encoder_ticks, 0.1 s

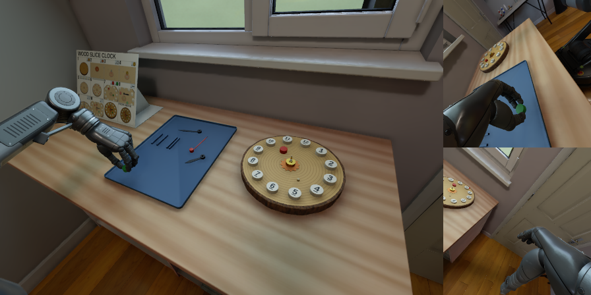R joints 168 81 -89 115 -72 115 -142, 298 -377 363, 1 0 -100, 100 0 1, 96, tips 15 -12 123, 21 106 124, 4 106 125, -13 107 122, -28 104 102. L joints 104 90 -91 76 127 -89 -87, 390 539 61, 0 0 -100, -28 96 0, 15, tips 16 -31 124, 24 -62 126, 6 -61 125, -9 -41 58, -21 -41 52. Torso joints 161. Base. Head 29 30. Camera 171 45 468, 64 41 -65, 47 -88 -9
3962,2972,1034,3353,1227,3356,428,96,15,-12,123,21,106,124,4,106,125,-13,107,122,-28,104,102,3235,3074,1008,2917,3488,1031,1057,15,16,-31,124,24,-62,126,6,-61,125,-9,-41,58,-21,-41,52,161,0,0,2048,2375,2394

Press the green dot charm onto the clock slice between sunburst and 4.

3962,2972,1034,3353,1227,3356,428,96,15,-12,123,21,106,124,4,106,125,-13,107,122,-28,104,102,3238,3064,1037,3034,3473,1099,1205,1,17,-45,120,23,-54,124,6,-53,122,-10,-42,57,-21,-41,52,161,0,0,2048,2373,2394
